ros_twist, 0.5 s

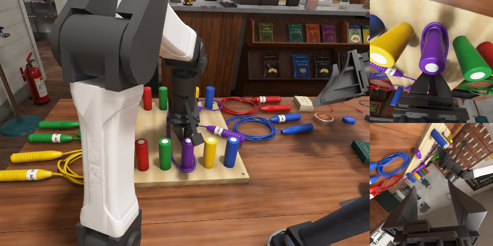R 257 -227 159, 39 85 -35, -66 52 54, 75. L 324 105 36, 20 -6 -98, 20 98 -2, 3. Camera -142 251 416, 80 -25 -54, -28 -96 4

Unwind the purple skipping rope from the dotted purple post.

right_twist: {linear: {x: 0.000, y: 0.000, z: 0.000}, angular: {x: 0.00, y: 0.00, z: 0.00}}
right_gripper: {position: 0.075}
left_twist: {linear: {x: -0.033, y: -0.023, z: 0.122}, angular: {x: -0.12, y: -0.53, z: -0.16}}
left_gripper: {position: 0.000}
